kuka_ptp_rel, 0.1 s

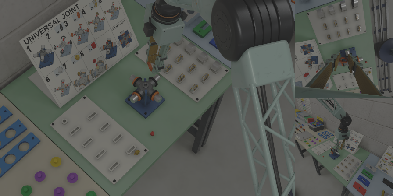R joints 30 50 81 8 51 -103, 830 -423 165, 4 11 -99, -92 39 1, 35. Torso joints 166. Base. Camera 293 255 1359, 33 -40 -86, -74 -68 3

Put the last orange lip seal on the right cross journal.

PTP_REL {A1 0.93, A2 1.23, A3 -1.09, A4 0.41, A5 0.90, A6 -6.57}
GRIP(26.4)
